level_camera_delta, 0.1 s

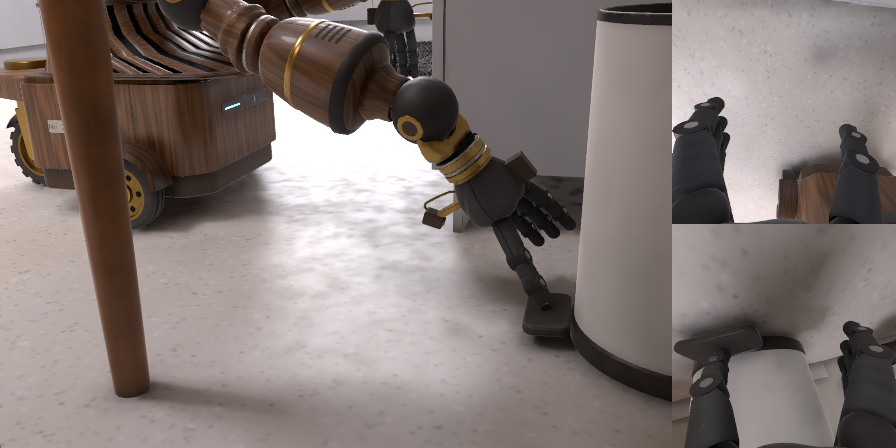R 239 323 775, 62 78 -4, 32 -21 92, 126, tips 0 -74 146, 23 74 147, 0 74 147, -23 74 147. L 111 181 1415, 0 100 0, -34 0 -94, 126, tips 0 76 145, 23 -74 147, 0 -74 147, -23 -74 147. Camera 380, -1 33 94, 100 4 0

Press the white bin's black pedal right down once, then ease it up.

R500496500500500500500t500500500i500500500m500500500r500500500 L500500500
